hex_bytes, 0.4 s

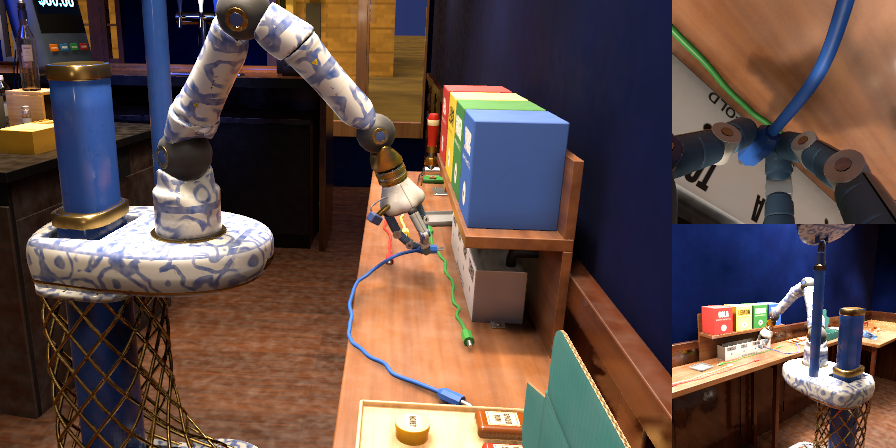R 175 426 1253, 39 92 8, -30 4 95, 9, tips 0 -28 145, 2 0 147, -7 -1 149. Base. Camera 503, 0 29 96, 100 -1 0

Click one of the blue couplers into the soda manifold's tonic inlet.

8887C39A190382AB4FB61800800800800800800800800800800800800
